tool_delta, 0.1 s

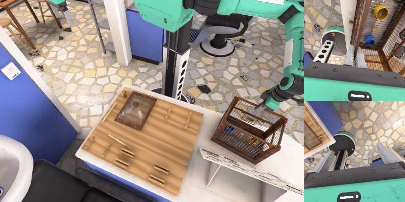R -476 462 881, 0 100 0, -76 0 65, 110. L 515 719 467, -17 98 11, -56 -1 -83, 5. Base. Camera 930, -2 81 59, 100 2 0

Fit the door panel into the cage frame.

R500500500500500500500 L501499508500500500495 B500500500
